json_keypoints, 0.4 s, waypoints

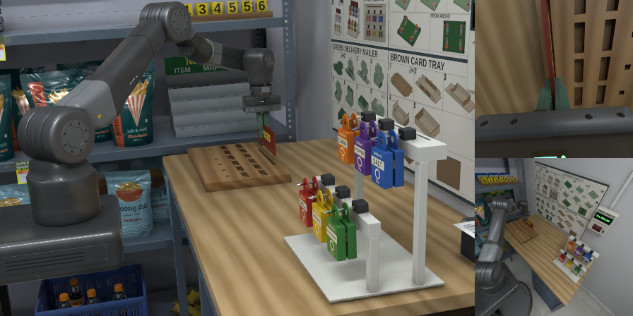R 621 455 92, 0 0 -100, -100 0 0, 3. Base. Camera 200 -1248 504, 19 95 -27, 98 -21 -6
{"arm": {"points": [621.1, 455.7, 212.0, 633.0, 455.2, 92.0, 609.7, 455.3, 92.0]}, "base": [0.0, 0.0, 0.000]}

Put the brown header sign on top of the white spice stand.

{"arm": {"points": [634.5, 337.7, 297.6, 644.4, 336.9, 177.6, 624.4, 337.0, 177.6]}}
